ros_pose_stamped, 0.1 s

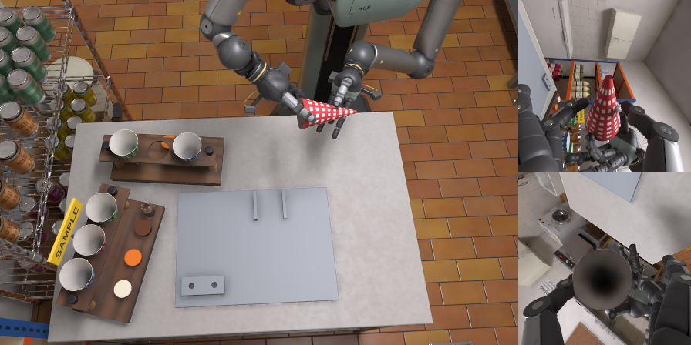R 445 -321 304, 48 66 -58, -76 -1 -65, 68, tips 0 -46 145, 23 86 140, 0 39 147, -23 87 140. L 452 -242 291, 78 -60 21, -17 13 98, 48, tips 0 34 145, 23 -102 129, 0 -32 147, -23 -100 131. Base. Camera 974 -561 1255, -38 9 -92, 21 98 1
right_pose: {position: {x: 0.4451, y: -0.3214, z: 0.3039}, orientation: {x: -0.712, y: 0.530, z: 0.007, w: 0.460}}
right_gripper: {position: 0.0678}
right_thumb: {thumb_x: 0.0000, thumb_y: -0.0464, thumb_z: 0.1451}
right_index: {index_x: 0.0230, index_y: 0.0863, index_z: 0.1402}
right_middle: {middle_x: 0.0000, middle_y: 0.0391, middle_z: 0.1468}
right_ring: {ring_x: -0.0230, ring_y: 0.0868, ring_z: 0.1405}
left_pose: {position: {x: 0.4522, y: -0.2421, z: 0.2909}, orientation: {x: 0.564, y: 0.278, z: 0.343, w: 0.698}}
left_gripper: {position: 0.0478}
left_thumb: {thumb_x: 0.0000, thumb_y: 0.0339, thumb_z: 0.1447}
left_index: {index_x: 0.0230, index_y: -0.1022, index_z: 0.1292}
left_middle: {middle_x: 0.0000, middle_y: -0.0316, middle_z: 0.1472}
left_ring: {ring_x: -0.0230, ring_y: -0.1004, ring_z: 0.1312}
base: {forward: 0.0000, left: 0.0000, turn_left: 0.000}

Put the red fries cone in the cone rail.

right_pose: {position: {x: 0.4447, y: -0.3248, z: 0.3048}, orientation: {x: -0.712, y: 0.530, z: 0.007, w: 0.460}}
right_gripper: {position: 0.0532}
right_thumb: {thumb_x: 0.0000, thumb_y: -0.0421, thumb_z: 0.1451}
right_index: {index_x: 0.0230, index_y: 0.0862, index_z: 0.1402}
right_middle: {middle_x: 0.0000, middle_y: 0.0325, middle_z: 0.1464}
right_ring: {ring_x: -0.0230, ring_y: 0.0864, ring_z: 0.1407}
left_pose: {position: {x: 0.4519, y: -0.2394, z: 0.2909}, orientation: {x: 0.564, y: 0.278, z: 0.343, w: 0.698}}
left_gripper: {position: 0.0480}
left_thumb: {thumb_x: 0.0000, thumb_y: 0.0340, thumb_z: 0.1446}
left_index: {index_x: 0.0230, index_y: -0.1024, index_z: 0.1290}
left_middle: {middle_x: 0.0000, middle_y: -0.0317, middle_z: 0.1471}
left_ring: {ring_x: -0.0230, ring_y: -0.1026, ring_z: 0.1290}
